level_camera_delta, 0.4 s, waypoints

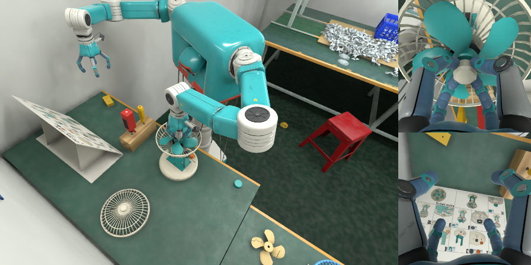R -429 582 816, 0 100 0, 39 0 -92, 89, tips 0 -51 123, 52 0 123, 0 51 123, -51 0 123. L -32 665 519, 1 100 1, 7 1 -100, 22, tips 0 19 122, 18 0 122, 0 -17 121, -18 0 122. Base. Camera 901, 6 78 63, 100 -8 0

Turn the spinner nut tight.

R500500499500500500501t500500500i501500500m500500500r499500500 L500499499500602501485t500488494i483501491m500515492r517500491 B500500500
